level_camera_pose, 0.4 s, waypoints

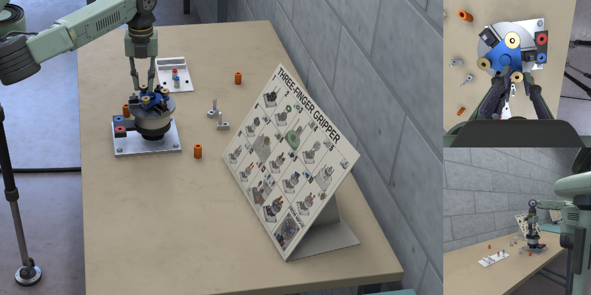R -186 981 1670, 1 100 0, -100 1 -6, 24. Base. Camera 1139, 1 58 81, 100 -3 0
R454745667501600500400501494024 B500500500

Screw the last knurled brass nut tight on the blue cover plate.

R453745667500600500440500580014
